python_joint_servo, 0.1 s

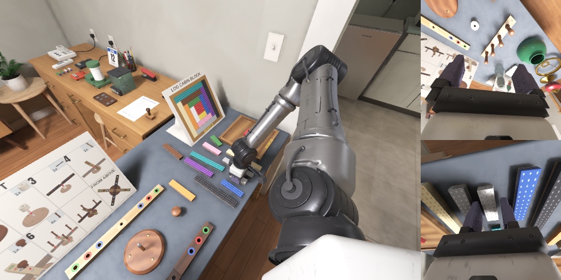R joints 42 107 -104 127 54 -36 61, 138 -515 27, 0 0 -100, 41 91 0, 37. L joints 97 23 -85 103 98 -96 80, 480 43 335, 0 0 -100, 0 100 0, 94. Torso joints 402. Base. Head -79 47. Camera 175 -78 711, 13 -67 -73, -98 -19 0
right.servo_j([0.739, 1.866, -1.818, 2.222, 0.946, -0.633, 1.068])
right.gripper.move(0.037)
left.servo_j([1.695, 0.410, -1.479, 1.793, 1.715, -1.682, 1.396])
left.gripper.move(0.094)
torso.move(0.402)
base.move(0.000, 0.000, 0.000)
head.move(-1.376, 0.822)

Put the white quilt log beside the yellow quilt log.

right.servo_j([0.739, 1.858, -1.823, 2.216, 0.937, -0.631, 1.078])
